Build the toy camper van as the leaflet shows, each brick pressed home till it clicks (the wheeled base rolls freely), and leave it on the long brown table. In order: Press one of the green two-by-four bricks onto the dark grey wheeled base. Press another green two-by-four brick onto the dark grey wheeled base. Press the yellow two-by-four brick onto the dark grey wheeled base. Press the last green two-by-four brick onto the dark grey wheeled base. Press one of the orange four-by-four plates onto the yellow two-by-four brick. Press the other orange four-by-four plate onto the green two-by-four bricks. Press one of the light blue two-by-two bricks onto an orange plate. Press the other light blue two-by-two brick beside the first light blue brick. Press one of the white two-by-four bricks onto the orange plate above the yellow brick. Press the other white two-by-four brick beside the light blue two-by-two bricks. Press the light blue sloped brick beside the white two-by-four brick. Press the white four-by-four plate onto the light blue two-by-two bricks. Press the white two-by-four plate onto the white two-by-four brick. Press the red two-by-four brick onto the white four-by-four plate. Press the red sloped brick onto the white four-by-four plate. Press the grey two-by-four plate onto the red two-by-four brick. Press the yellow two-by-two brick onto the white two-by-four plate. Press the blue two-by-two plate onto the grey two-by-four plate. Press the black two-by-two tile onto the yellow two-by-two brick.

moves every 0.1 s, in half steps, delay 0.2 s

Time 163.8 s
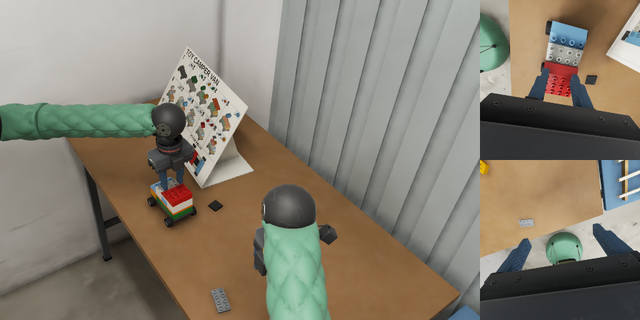C541 R528688372500600500546500411110e523663249 L466721476500600500579500561038e341683489

hold
hold
L502474487500504500540
L511458472500510500500
L528470440500530500500
L541498411500550500500
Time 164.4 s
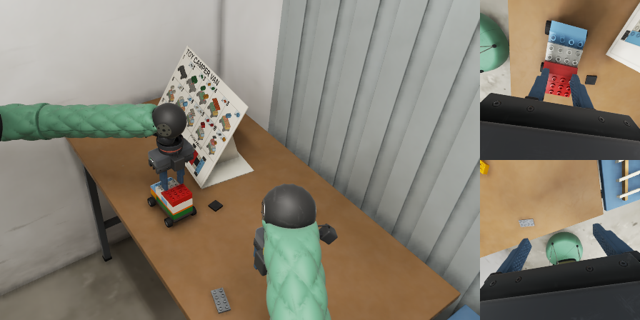C541 R528688372500600500546500411110e523663249 L466720476500600500580500560038e342683489

L550516394500568500500
L550518394500576500500
L545522397500578500500e577514480
L541520405499576498500e572508481
L542520407499578498500e575508478
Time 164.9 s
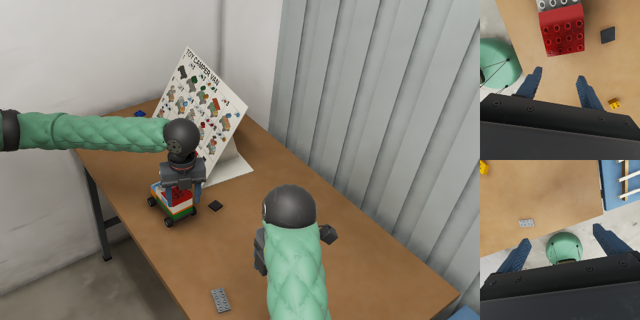C541 R528688372500600500546500411110e523663249 L477719455500600500598500518072e357687486

L543520406500580500500e578508475
L542520407500578500500
L543520406499578498500
L544522402499578498500
L549524396500576500500
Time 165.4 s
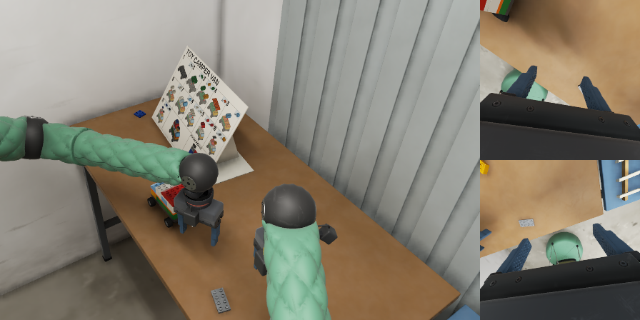C541 R528688372500600500546500411110e523663250 L488725432500600500587500451078e374688481

L547528397500570500500
L541534411500558500500
L526538438499538498500e547508468
L512538469499518498500e525508480
L502526491
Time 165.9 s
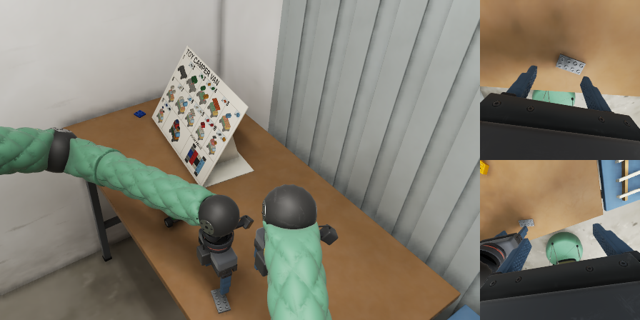C541 R528688372500600500546500411110e523663250 L501733407500600500541500409078e393691472

hold
L498498501
hold
hold
hold
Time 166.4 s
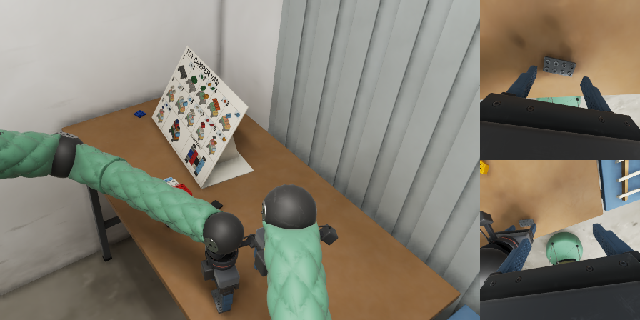C541 R528688372500600500546500411110e523663249 L502739403500600500534500406078e395692470

L498496501
L497496503
hold
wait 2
L500512500
L500528500
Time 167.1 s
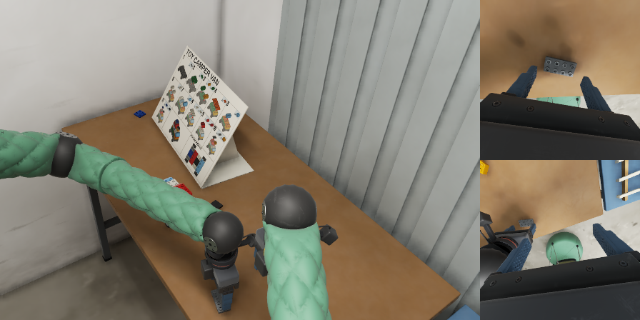C541 R528688372500600500546500411110e523663249 L502739403500600500534500406078e395692470

L500538500
L500534500
L498526501
L496516501
hold
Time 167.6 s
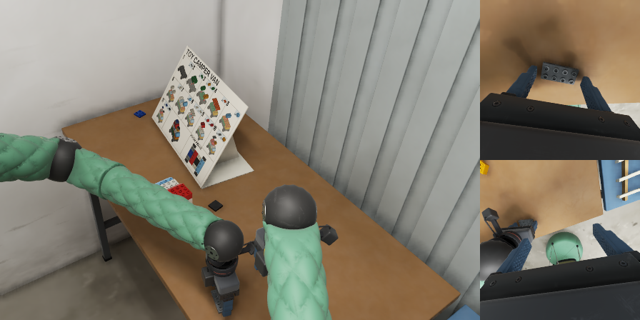C541 R528688372500600500546500411110e523663249 L503747403500600500534500406078e394694468

hold
L499496498500500500460
L499498498500500500460
L498498499500500500460
L498498501500500500490
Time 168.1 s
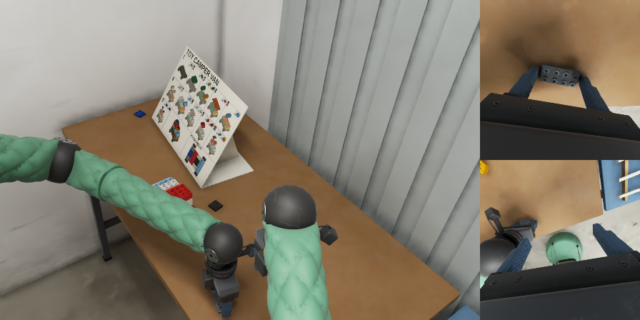C541 R528688372500600500546500411110e523663249 L503748403500600500534500406064e394695468

L498498501500500500490
L498498501500500500490
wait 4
L494472508500504500500
L487446520500510500500
L476434553500524500500
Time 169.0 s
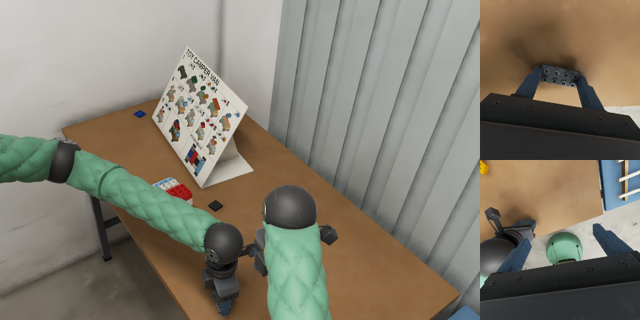C541 R528688372500600500546500411110e523663249 L502747404500600500533500406062e394694469

L461440580500540500500
L451444604500552500500e445434570
L446450609500560500500e437428570
L449452611500566500500
L448454609501570502500
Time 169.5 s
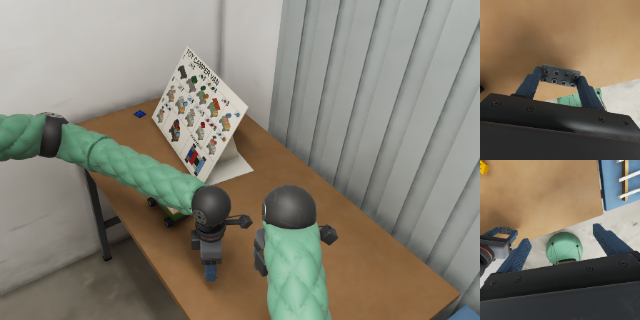C541 R528688372500600500546500411110e523663249 L493732424501600500498500400062e381680484

L448452609501570502500
L448452609500568500500
L448452609500564500500
L449454604500560500500
L455464594500550500500
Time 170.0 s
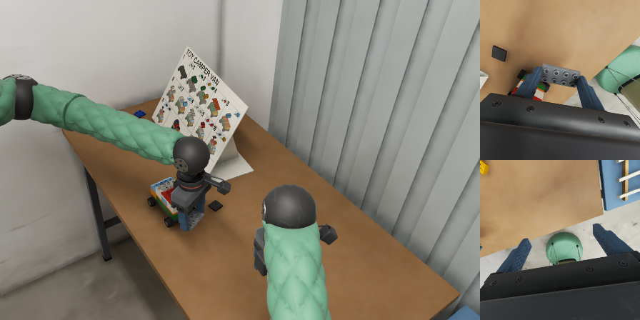C541 R528688372500600500546500411110e523663249 L481722449500600500446500416062e365666495

L462478578500536500500
L475502551501522502500
L488520529
L495520506
L498508501502500499500
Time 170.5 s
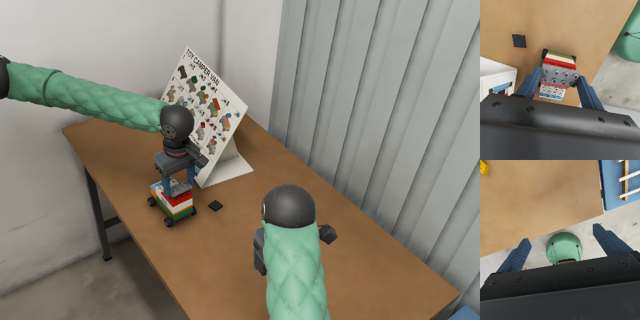C541 R528688372500600500546500411110e523663249 L471718469500600499421499438062e349655501

hold
hold
hold
L499496496
L500496494
hold
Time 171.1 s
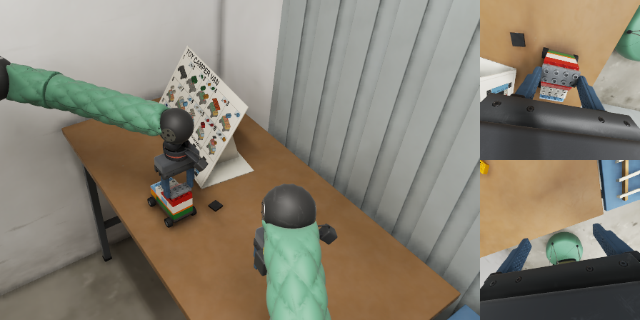C541 R528688372500600500546500411110e523663249 L471720470500600500421500439062e349656501

L500494494
hold
hold
hold
L499500498500502500500
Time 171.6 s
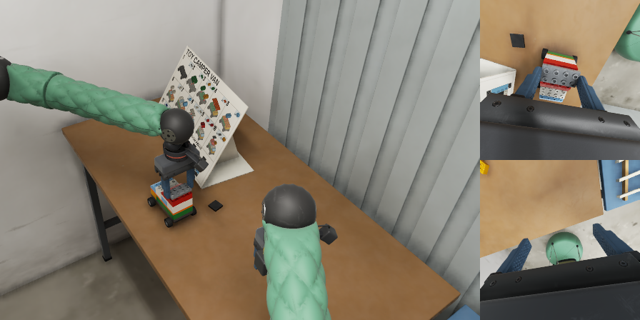C541 R528688372500600500546500411110e523663249 L471720469500600500421500439062e349656501

L499504498
L499506498e512502499
L499506498
L502502499
L502502499
L500506500
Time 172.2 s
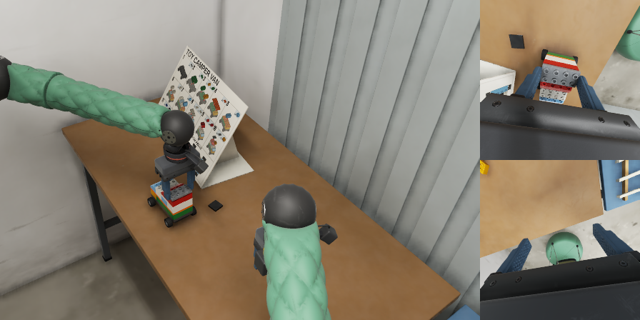C541 R528688372500600500546500411110e523663249 L472721469500600500421500439062e349656501

L498512499
L498516499
L498518499
L498518499
hold
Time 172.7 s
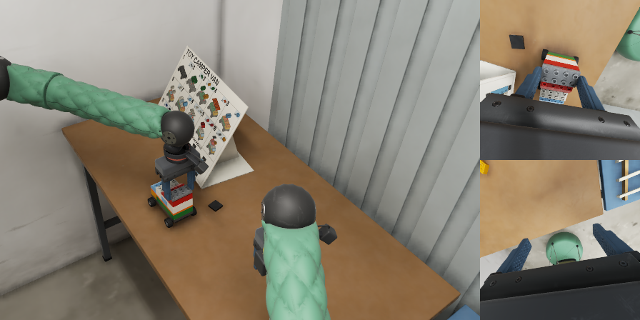C541 R528688372500600500546500411110e523663249 L472722469500600500421500439062e350656501

L498506499
L498500499
L498498499
L499498496
hold
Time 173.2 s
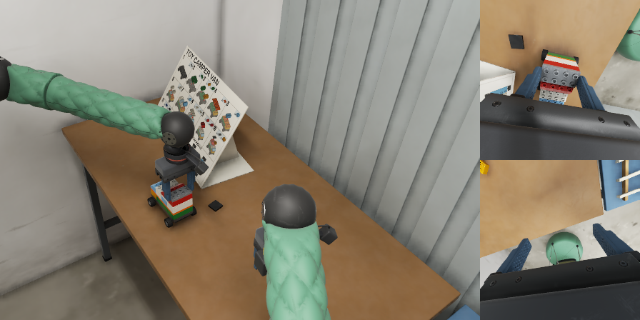C541 R528688372500600500546500411110e523663250 L472722469500600500421500439062e349656501

hold
hold
L498498499500500500514
L498498499500500500511
hold
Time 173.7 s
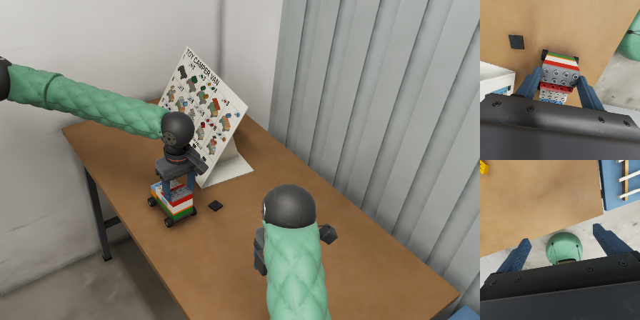C541 R528688372500600500546500411110e523663249 L472722469500600500421500439062e349656501

hold
L501484496
L507458494
L524438489500498500500
L555438476500494500500
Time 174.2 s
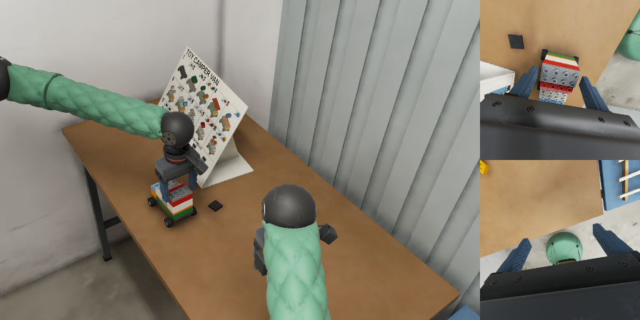C541 R528688372500600500546500411110e523663249 L472722469500600500421500439073e349656501

L584464461500490500500
L607496452500484500500
L616524449500478500500e631538458
L618538449502474499500
L616544449502472499500
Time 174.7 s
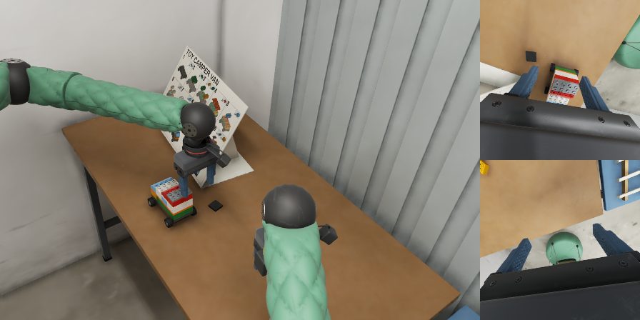C541 R528688372500600500546500411110e523663249 L490713462500600499426499432073e372660496

L616548447502472499500
L615550450501472498500
L616550449501474498500
L611548453501476498500
L602544456502480499500e608516419
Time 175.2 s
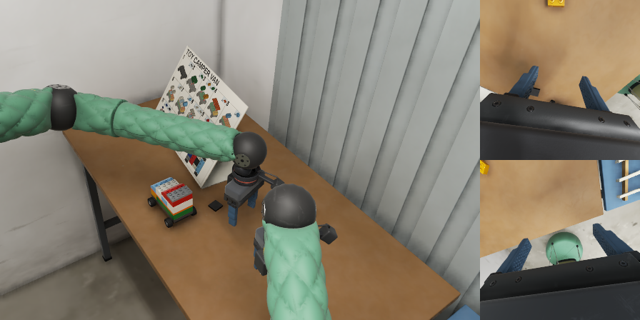C541 R528688372500600500546500411110e523663249 L521726450499600499445499417073e401669481

L585542463502484499500
L556536477501490498500
L528534488499494498500
L508518498
hold
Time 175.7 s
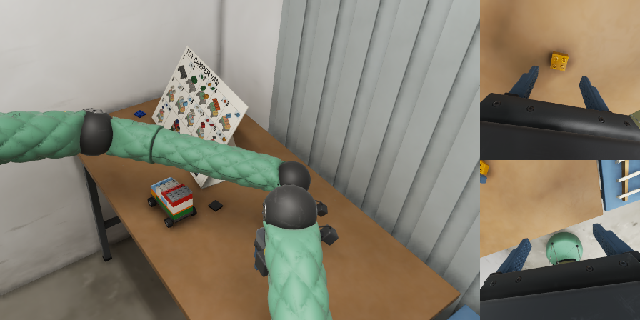C541 R528688372500600500546500411110e523663249 L543737441499600500457499410073e419673467

hold
hold
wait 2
L497498503
hold
L497498503
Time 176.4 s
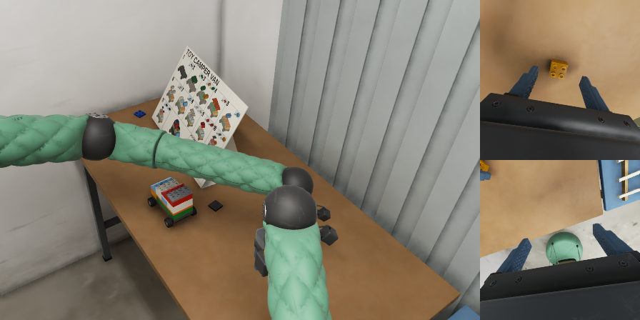C541 R528688372500600500546500411110e523663249 L543739441499600500457499410073e419673467

hold
hold
L498500501500500500472
L498510501
L498524501
L498530501
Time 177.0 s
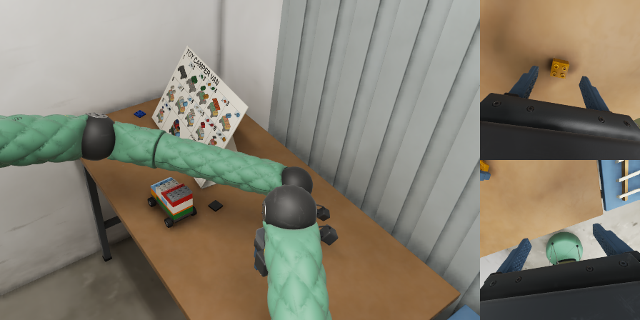C541 R528688372500600500546500411110e523663249 L543739441499600500457499410073e419673467

L498528501
L499520498
L499512498
L498504501
hold
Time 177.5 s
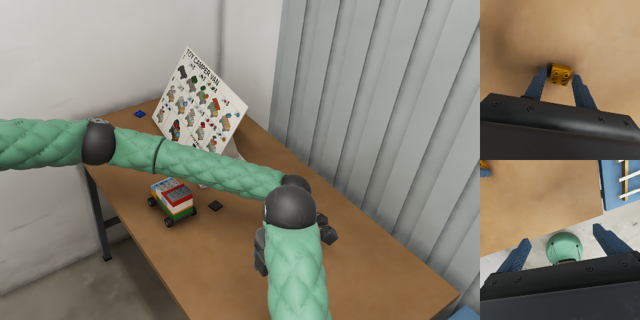C541 R528688372500600500546500411110e523663249 L543746442499600499457499410045e419676465

hold
L498496499502500499460
L498498499502500499460
L498498499499500498460
L498496501498500499465
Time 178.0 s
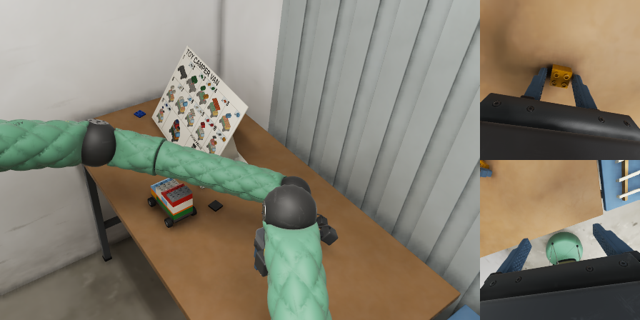C541 R528688372500600500546500411110e523663249 L543747442499600500457500410045e419676465

L498496501500500500500
hold
hold
hold
L490466503
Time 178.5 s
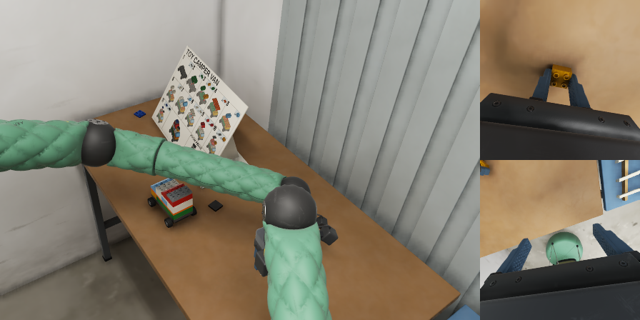C541 R528688372500600500546500411110e523663249 L543747442500600500457500410030e419676465

L479434508
L449414525500506500500e467470545
L417416543498512501500e439468564
L392428557498518501500
L384444559498520501500
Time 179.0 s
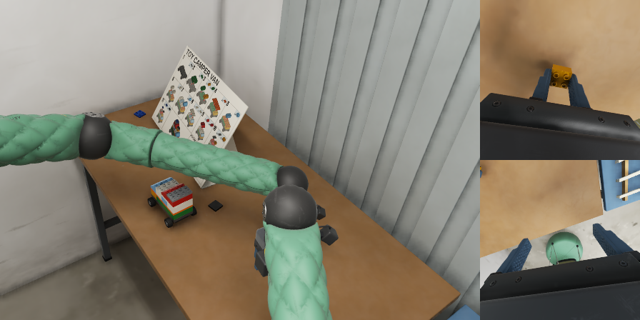C541 R528688372500600500546500411110e523663249 L539737443500600501456501410030e415673470

L379452562500522500500
L379452562499524502500
L380456560499524502500
L376456561499524502500e392462552
L376454561500524500500
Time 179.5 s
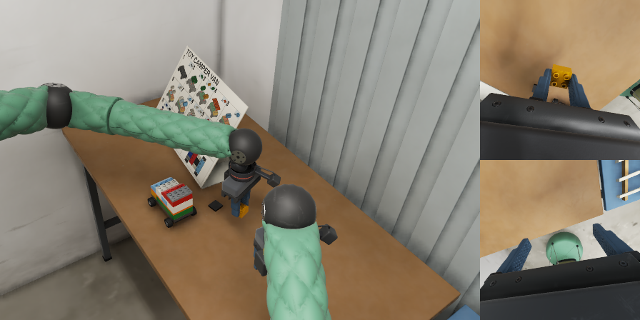C541 R528688372500600500546500411110e523663249 L510722458501600500441501419030e387666489

L378454561500522500500
L378464561501520502500
L380480560501520502500
L396512551499516502500
L416538541498510501500
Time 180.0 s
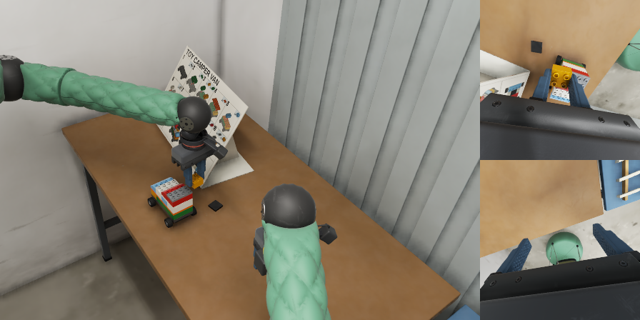C541 R528688372500600500546500411110e523663249 L479712474501600500426501433030e355654501

L448552523
L476548511
L494530500
L499510498
hold
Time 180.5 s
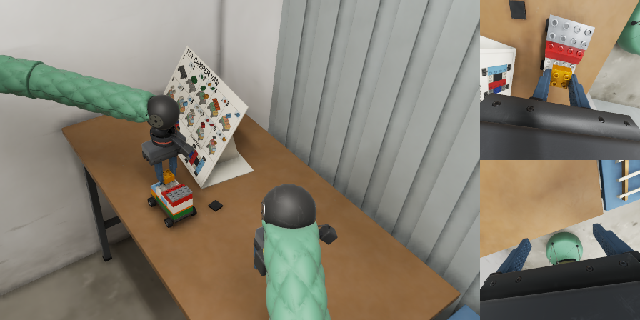C541 R528688372500600500546500411110e523663249 L461722483500600499421499439030e337652503

hold
hold
hold
L501496496
hold
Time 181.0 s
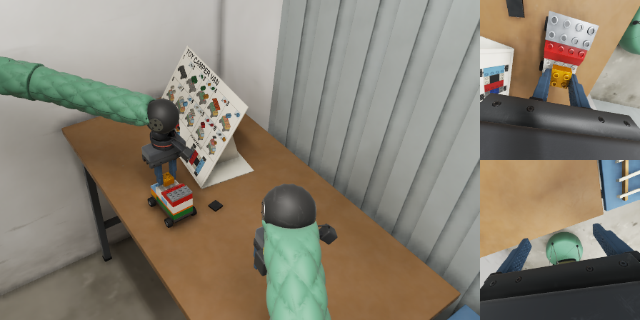C541 R528688372500600500546500411110e523663249 L461722483500600500421500439030e337652503

L501494496
hold
hold
hold
L499506498
L499512498500502500500e516504499
